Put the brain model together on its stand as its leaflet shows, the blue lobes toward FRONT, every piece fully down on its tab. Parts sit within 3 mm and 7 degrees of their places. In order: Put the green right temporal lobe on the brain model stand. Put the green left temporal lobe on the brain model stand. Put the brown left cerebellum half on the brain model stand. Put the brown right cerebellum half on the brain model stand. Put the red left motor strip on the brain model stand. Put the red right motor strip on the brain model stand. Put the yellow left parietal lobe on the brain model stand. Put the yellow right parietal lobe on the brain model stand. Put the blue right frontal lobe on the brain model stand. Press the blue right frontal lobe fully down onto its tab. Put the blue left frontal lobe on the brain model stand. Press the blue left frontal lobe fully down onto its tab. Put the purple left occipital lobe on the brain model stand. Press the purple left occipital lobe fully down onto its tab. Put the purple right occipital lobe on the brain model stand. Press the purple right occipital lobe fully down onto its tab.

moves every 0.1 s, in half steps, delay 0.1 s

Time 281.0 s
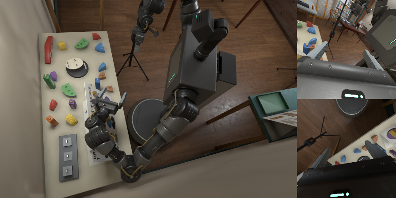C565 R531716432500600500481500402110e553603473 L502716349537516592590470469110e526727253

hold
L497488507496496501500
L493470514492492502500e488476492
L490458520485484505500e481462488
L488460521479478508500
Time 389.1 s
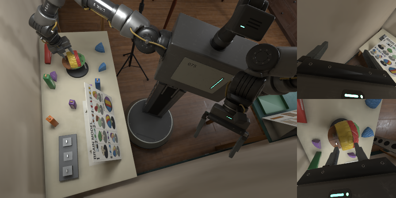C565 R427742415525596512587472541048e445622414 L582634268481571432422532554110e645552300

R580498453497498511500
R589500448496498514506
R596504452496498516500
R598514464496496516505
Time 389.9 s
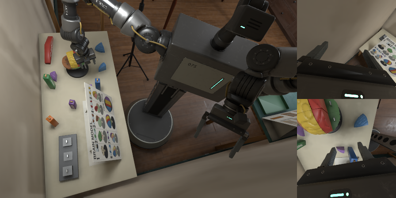C565 R459747404507599509588490546068e448619419 L583634268481571432422532554110e645552300

R548558575496498516500e468566457
R542558577498498515500e457596425
R532556572498496515500e462632415
R529556562498496515500e481652430
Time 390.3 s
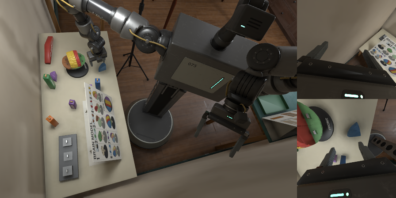C565 R470759418496600508588500548072e442632411 L583634268481570432422532554110e645552300

R523550541497498511500e499624463
R516540518e506576486
R505524503e506532498
R501510498e502510501
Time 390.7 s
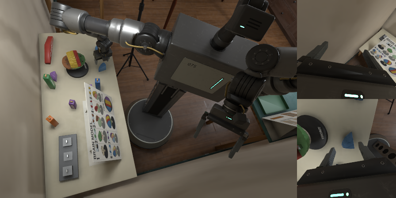C565 R474769427489599506587507549072e441657402 L582634268481571432422532554110e645552300

Re501500502
R499502498
hold
hold
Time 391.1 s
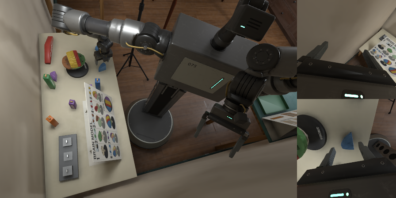C565 R474770427489599506587507549072e441657402 L583634268481571432422531554110e645552300

hold
R500498500
hold
R499508498
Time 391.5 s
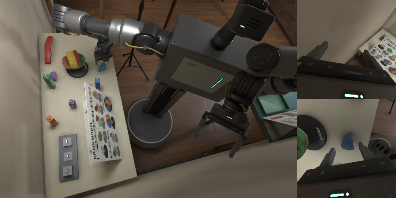C565 R474770427489599506587507549072e441657402 L583634268481571432422532554110e645552300

R501526496e505518503
R502542493e507528504
R502548493e509532503
R502546491500502500500e509530502
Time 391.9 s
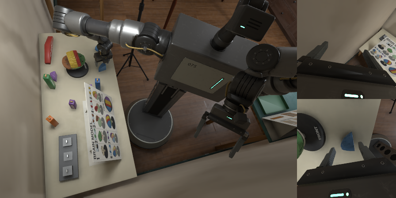C565 R474774426489599506587507549072e442660402 L583634268481571432422532554110e645552300

R500538494e508526500
R500528494e506520500
R500520494e505514503
R501514498
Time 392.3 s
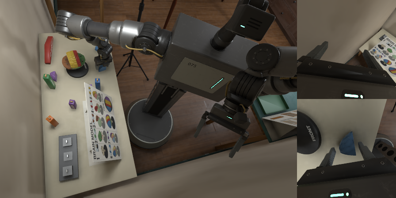C565 R474783425489599506587507548072e443666402 L583634268481571432422532554110e645552300

hold
hold
hold
R500500500501500502497
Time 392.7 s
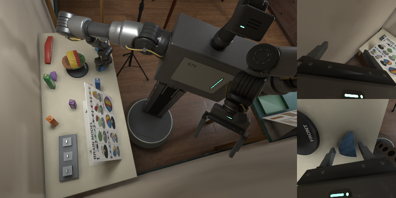C565 R475784425489599506587507548072e444667403 L583634268481571432422532554110e645552300

hold
R500500500500500500497
hold
R500500500500500500497
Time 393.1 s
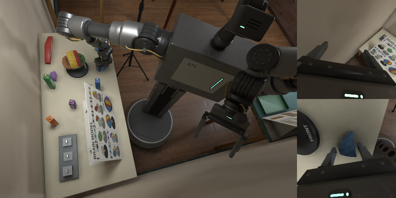C565 R474784425488599507587507548066e444667403 L583634268481571432422532554110e645552300

hold
R500500500500500500497
R500498500
R500498500500500500497
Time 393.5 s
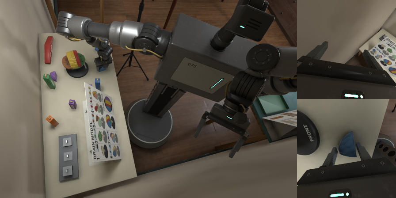C565 R474784425488599507587507548060e444667403 L583634268481571432422532554110e645552300

hold
R500500500500500500497
hold
R500500500500500500497
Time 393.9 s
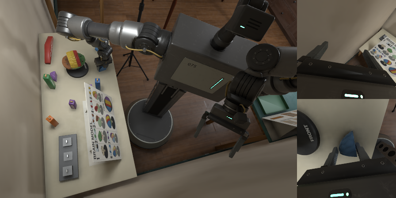C565 R474784425488599506587507548054e444667403 L583634268481571432422532554110e645552300

hold
R500500500500500500497
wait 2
R500472500500494500500
R500446500500488500500
R500436500502476501500
R502444499502464501500
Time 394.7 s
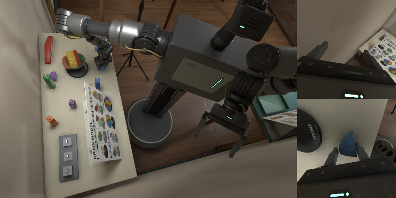C565 R474779424488599506585507552054e443663403 L582634268481571432422532554110e645552300

R500450500502458501500
R500452500502458499500
R498452501502458501500
R500452500502458501500
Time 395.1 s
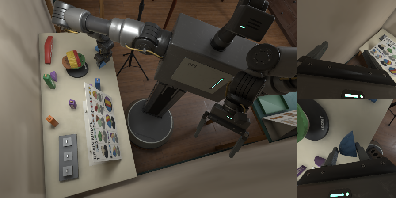C565 R474768424486599504566506575054e441654405 L583634268481571432422532554110e645552300

R500452500502458501500
R500452500504458501500
R499454498504458501500
R499452498505458503500
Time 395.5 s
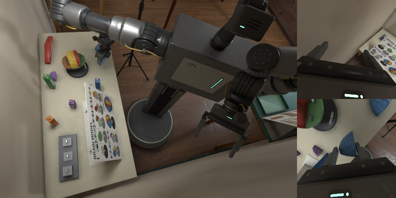C565 R474759424485599503545505589054e441649405 L582634268481571432422532554110e645552300

R497452497503458503500
R496452495502458501500
R495454491504458501500
R494456487505458503500
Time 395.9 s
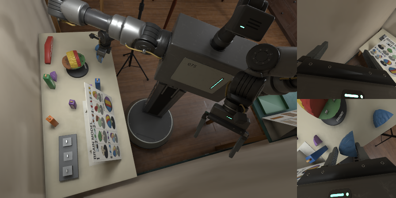C565 R473748424483599501514502599054e440641405 L582634268481571432422532554110e645552300

R490458482505458503500
R487460477505458503500
R483466470505458503500
R479472466505458503500
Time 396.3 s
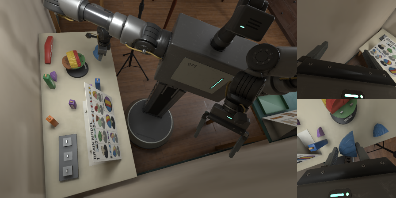C565 R472741420481598499488498599054e440634404 L583634268481571432422532554110e645552300

R478480463506458505500
R478484461506460505500
R475490459506460505500
R473494460506460505500
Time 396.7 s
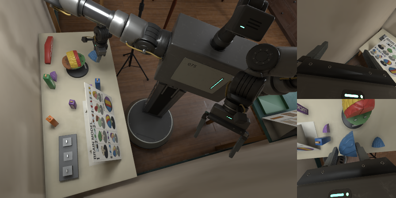C565 R468737413479598497461494592054e440625402 L582634268481571432422532554110e645552300

R473498460505458503500
R472498462507458502500
R466498469507458504500
R462498478508460506500
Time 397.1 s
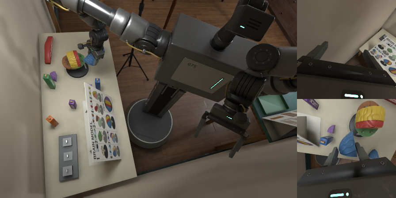C565 R461736404478597495434489574054e441616399 L582634268481571432422532554110e645552300

R467498502506460505500
R474498525506460505500
R481498541508458506500
R487500546508458506500
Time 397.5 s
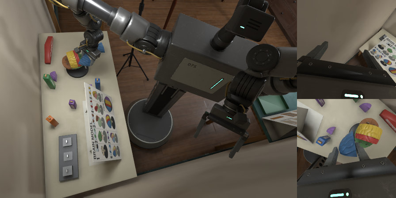C565 R455736406476597493416483552054e441615399 L582634268481571432422532554110e645552300

R491500547508460506500
R493502546508460506500
R495504545509460508500
R494506548509458508500
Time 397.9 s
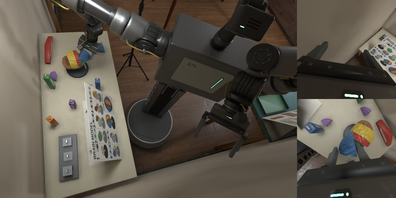C565 R453736414475596492407478529054e441618401 L582634268481571432422532554110e645552300

R495512545509460508500
R494518542509460508500
R497528530508460506500
R496536522511460507500
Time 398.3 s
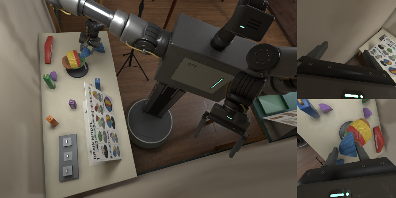C565 R452739424472596490404472496054e440629404 L583634268481571432422532554110e645552300

R497542509511460507500
R496544501511460507500
R493542496508466506500
R490536495506474507500
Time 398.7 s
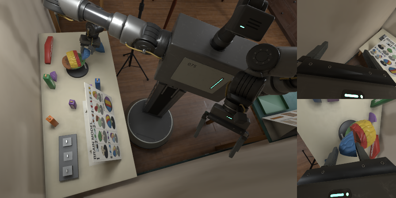C565 R451747425471595488409469471054e440637405 L582634268481571432422532554110e645552300

R488530493
R488522493502494501500
R493512496
R498504499
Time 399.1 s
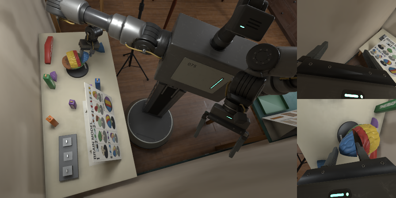C565 R449753424470595488414468460054e440641405 L582634268481571432422532554110e645552300

hold
R502500499
hold
hold
R498502499
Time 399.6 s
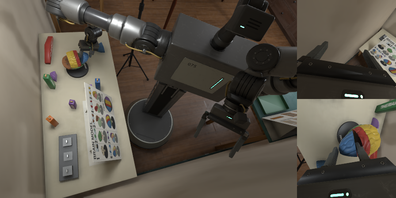C565 R448754424470595488414468459054e440641405 L582634268481571432422532554110e645552300

R495504497
hold
R498502499
R500504500
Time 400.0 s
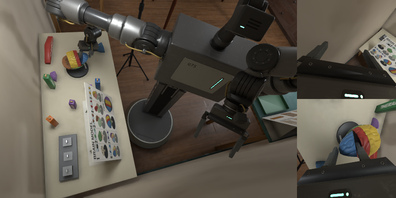C565 R447755424470595488414468459054e440641405 L582634268481571432422532554110e645552300

R500510500
R500508500
R499504498
hold
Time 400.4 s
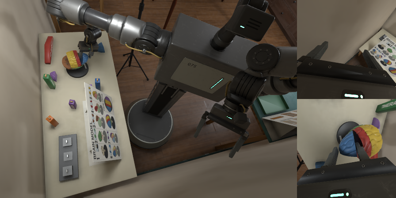C565 R447756424471595488414468459054e440643405 L582634268481571432422532554110e645552300

hold
R500500500500500500504
R500498500
R505488494495500506500
R507476489493500512500
R509466487491500517500
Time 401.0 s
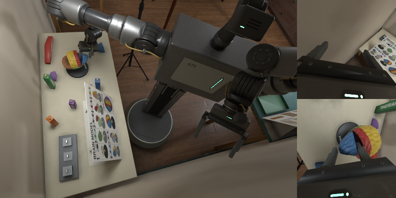C565 R448754422467593486416464460058e440644405 L582634268481571432422532554110e645552300

R506464486491500519500
R497476489494500514500
R487490491
R482498495
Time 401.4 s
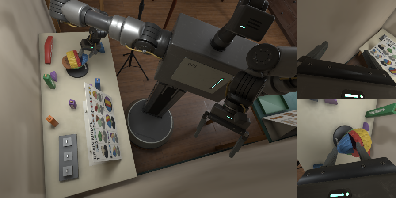C565 R448749420459589482419455462058e441647406 L583634268481571432422532554110e645552300

R482500495
R482500497
R482500497
R489500497
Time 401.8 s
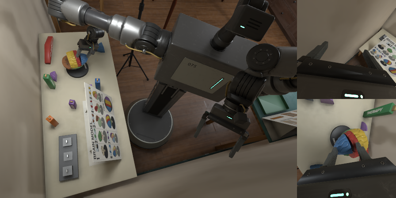C565 R444749420459589482419455462058e440644406 L583634268481571432422532554110e645552300

hold
R504498501
R509494502
R511480503
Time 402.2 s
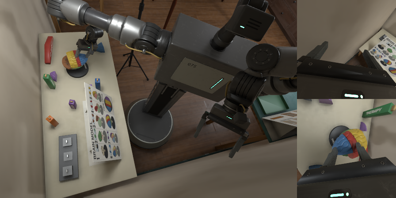C565 R444749420459589482419455462058e440643406 L582634268481571432422532554110e645552300

R509468502
R506464500
R504468499
R502480501
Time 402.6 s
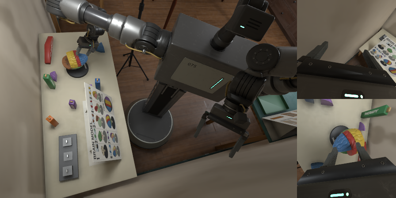C565 R445743420459589482419455462058e440640405 L583634268481571432422532554110e645552300

hold
R500498500
hold
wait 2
R513514529501498496500
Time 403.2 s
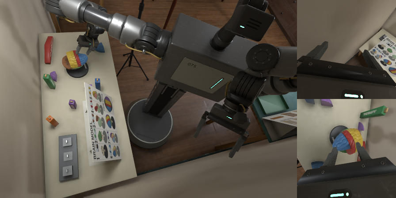C565 R446741420459589482419455462058e440639405 L582634268481571432422532554110e645552300

R527532561503496489504
R539544587505494482500
R541550596504494478508e519558534
R546552603505494475500e523550541
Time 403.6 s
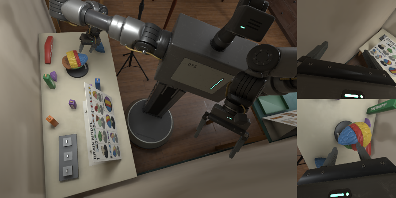C565 R450746429465592483417461459059e441647407 L583634268481571432422531555110e645552300

R549552608507492473505e530548550
R549552607507492473500
R544552599505492475500
R544554597505494475500
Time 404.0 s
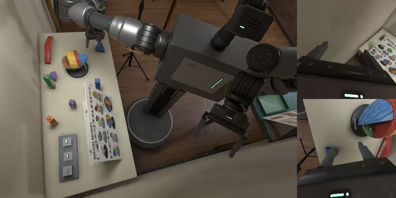C565 R459756450483597484414477454071e447657416 L583634268481571432422531554110e645552300

R539554587504494478500
R524546558504494484500
R511538528
R500522508
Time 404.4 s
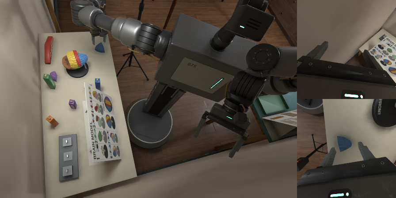C565 R466767467499599486414491450071e456668426 L582634268481571432422532555110e645552300

R500510500502500499500
hold
hold
R501500502
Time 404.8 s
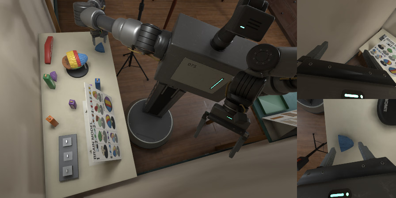C565 R466770468500599487414493449071e457670427 L583634268481571432422532554110e645552300

hold
hold
hold
R498518501
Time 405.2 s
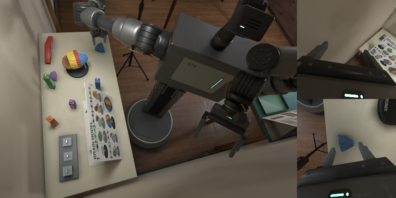C565 R466770468500599487414493449071e457670427 L583634268481571432422532554110e645552300

R495536504
R495550504
R493548506
R495542504
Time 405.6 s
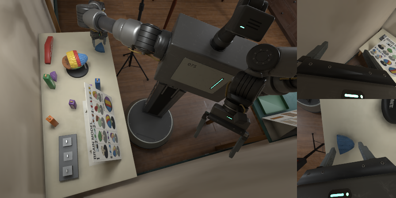C565 R465777468500599486414493449071e460673428 L583634268481571432422532554110e645552300

R497532503
R498522501
R498516501
hold
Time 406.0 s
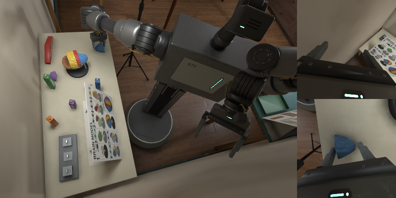C565 R465783469500599487414493449071e463678430 L583634268481571432422532554110e645552300

R500504500
hold
R500500500500500500497
hold
hold
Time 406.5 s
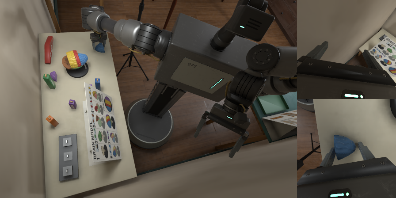C565 R464784469500599487414493449071e464678430 L582634268481571432422532554110e645552300

R500500500500500500497
hold
R500500500500500500497
hold
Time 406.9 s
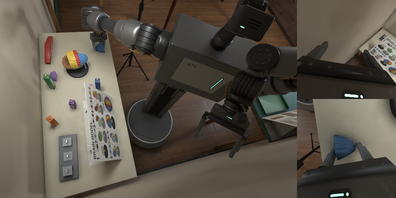C565 R464784469500599487414493449065e464678430 L583634268481571432422532554110e645552300

R500498500500500500497
hold
R501500502500500500497
hold
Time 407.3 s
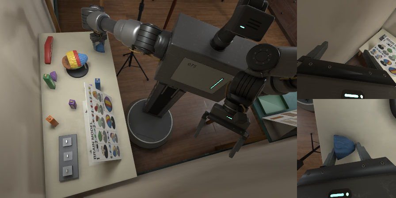C565 R464784469500599487414493449056e464678430 L583634268481571432422532554110e645552300

R502500499500500500497
hold
R500500500500500500497
R500500500
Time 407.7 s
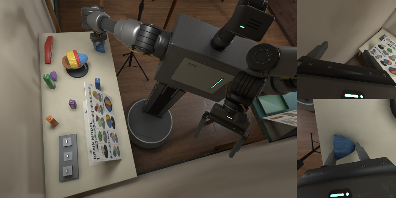C565 R464784469500599487414493449054e464678430 L583634268481571432422532554110e645552300

hold
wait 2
R499476498500504500500
R499456498500510500500
R497454497499522498497
